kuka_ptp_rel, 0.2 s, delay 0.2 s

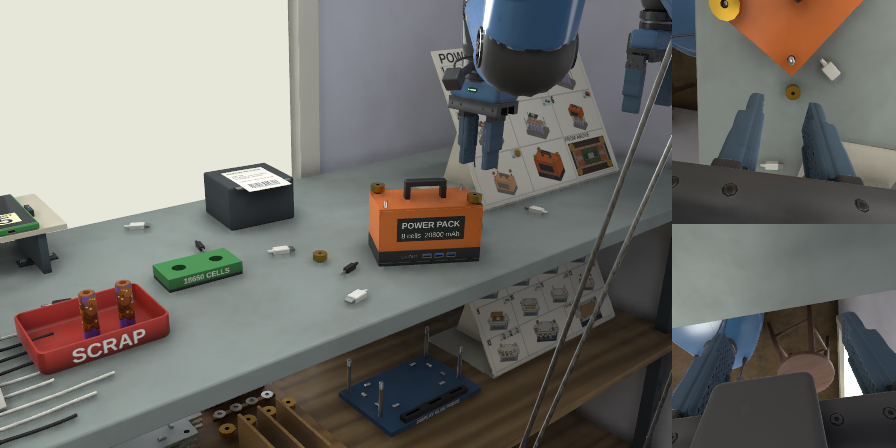R joints 40 2 113 0 -115 -40, 351 -443 188, 0 0 -100, 0 -100 0, 94. L joints -42 16 84 0 -101 -47, 416 -90 133, 0 0 -100, 100 2 0, 34. Torso joints 830. Base. Camera -272 706 417, 75 -56 -36, -60 -80 0

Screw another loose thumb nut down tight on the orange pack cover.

L: PTP_REL {A1 -0.23, A2 2.60, A3 -8.86, A4 -0.03, A5 6.51, A6 16.74}
